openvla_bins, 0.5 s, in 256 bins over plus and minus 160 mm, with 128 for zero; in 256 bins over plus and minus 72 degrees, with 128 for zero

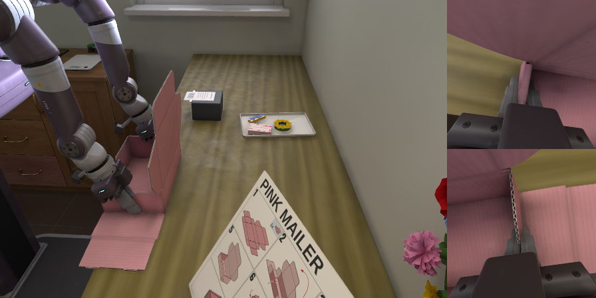R -228 149 814, 43 75 51, -3 57 -82, 6. L -175 3 996, 44 74 50, -7 59 -81, 15. Base. Camera 1383, -1 -82 -57

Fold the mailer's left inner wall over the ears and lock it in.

128 128 128 128 128 128 0 129 127 128 126 128 128 24 128 128 128
